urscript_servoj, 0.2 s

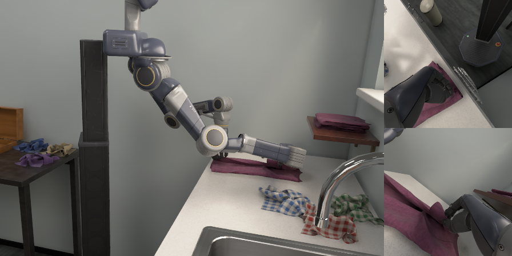R joints 32 51 -43 32 109 -75 -100, 627 -179 963, 23 55 -81, 30 75 59, 0, tips 17 39 125, 22 53 126, 8 51 126, -13 47 122, -27 49 110. L joints -7 39 -47 81 33 -106 -63, 402 -16 945, 26 46 -85, 43 73 53, 0, tips 15 -44 124, 19 -57 125, 5 -50 127, -12 -47 122, -27 -49 109. Torso joints 697. Base. Camera -73 -1368 1442, 25 93 -25, 97 -24 5
servoj([0.5553, 0.8945, -0.7488, 0.5572, 1.9029, -1.3075, -1.7474]) # right
rq_move(255) # right
set_thumb([0.017, 0.039, 0.125]) # right
set_index([0.022, 0.053, 0.126]) # right
set_middle([0.008, 0.051, 0.126]) # right
set_ring([-0.013, 0.047, 0.122]) # right
set_little([-0.027, 0.049, 0.110]) # right
servoj([-0.1210, 0.6727, -0.8134, 1.4206, 0.5784, -1.8435, -1.0957]) # left
rq_move(255) # left
set_thumb([0.015, -0.044, 0.124]) # left
set_index([0.019, -0.057, 0.125]) # left
set_middle([0.005, -0.050, 0.127]) # left
set_ring([-0.012, -0.047, 0.122]) # left
set_little([-0.027, -0.049, 0.109]) # left
set_torso([0.697])
set_base([0.000, 0.000, 0.0000])

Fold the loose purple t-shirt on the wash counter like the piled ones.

servoj([0.5532, 0.8976, -0.7481, 0.5702, 1.9000, -1.3028, -1.7318]) # right
set_thumb([0.021, 0.080, 0.100]) # right
set_index([0.019, 0.029, 0.114]) # right
set_middle([0.005, 0.038, 0.119]) # right
servoj([-0.1182, 0.6736, -0.8124, 1.4246, 0.5797, -1.8486, -1.0966]) # left
set_thumb([0.021, -0.081, 0.102]) # left
set_index([0.020, -0.038, 0.116]) # left
set_middle([0.005, -0.036, 0.119]) # left
set_base([0.000, 0.000, -0.0001])
